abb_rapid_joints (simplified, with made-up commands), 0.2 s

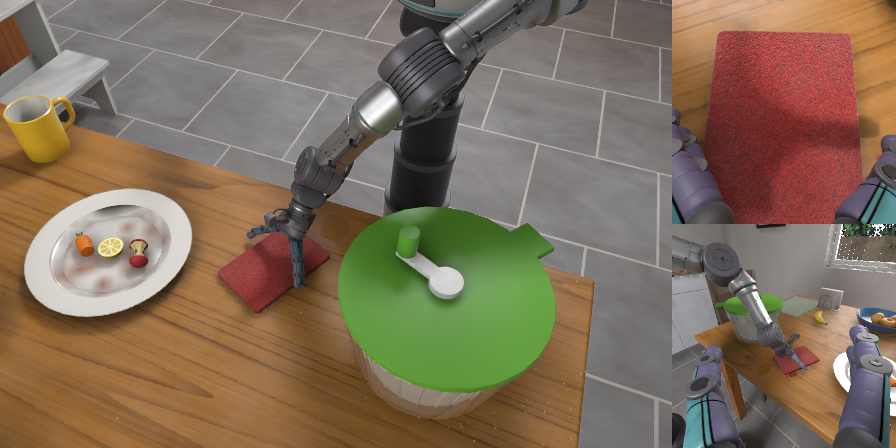R joints 126 112 44 128 -22 -44 -3, 259 -203 1098, 42 90 -7, 90 -41 11, 83, tips 0 -50 96, 8 49 97, -8 49 97. L joints 79 -3 29 61 42 35 31, 450 73 801, 63 5 -77, 2 -100 -5, 83, tips 0 68 83, 8 -66 86, -8 -65 87. Torso joints 399. Camera 708 528 1498, -43 -49 -76, -76 65 0
T_ROB_R: MoveAbsJ [126.0,112.4,44.5,127.8,-22.0,-44.2,-3.5], v10, fine, tool0;
T_ROB_R: g_MoveTo 83.2;
T_ROB_R: Set_thumb [0.0,-49.8,96.1];
T_ROB_R: Set_index [7.6,49.0,96.9];
T_ROB_R: Set_middle [-7.6,49.0,96.9];
T_ROB_L: MoveAbsJ [79.0,-2.9,28.9,61.4,42.1,35.0,30.7], v10, fine, tool0;
T_ROB_L: g_MoveTo 83.2;
T_ROB_L: Set_thumb [0.0,67.8,83.2];
T_ROB_L: Set_index [7.6,-66.5,85.6];
T_ROB_L: Set_middle [-7.6,-65.2,87.4];
Set_torso [399.3];

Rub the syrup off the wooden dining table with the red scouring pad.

T_ROB_L: MoveAbsJ [77.6,-3.3,28.7,59.4,42.2,34.3,30.3], v40, fine, tool0;
T_ROB_L: Set_thumb [0.0,68.0,83.0];
T_ROB_L: Set_index [7.6,-68.2,85.0];
T_ROB_L: Set_middle [-7.6,-67.9,85.2];
